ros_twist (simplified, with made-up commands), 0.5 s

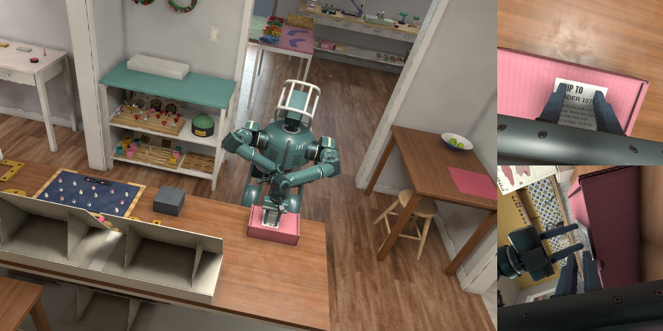R 459 -25 95, 98 4 -20, -20 1 -98, 10. L 577 -20 84, 19 0 -98, 3 -100 1, 40. Base. Camera 1743 -128 1233, -80 -3 -59, -15 98 16

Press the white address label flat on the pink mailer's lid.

right_twist: {linear: {x: -0.051, y: -0.011, z: -0.009}, angular: {x: 0.00, y: 0.00, z: 0.00}}
right_gripper: {position: 0.010}
left_twist: {linear: {x: -0.076, y: -0.002, z: 0.007}, angular: {x: -0.01, y: 0.18, z: 0.00}}
left_gripper: {position: 0.040}
cmd_vel: {linear: {x: 0.000, y: 0.000}, angular: {z: 0.000}}
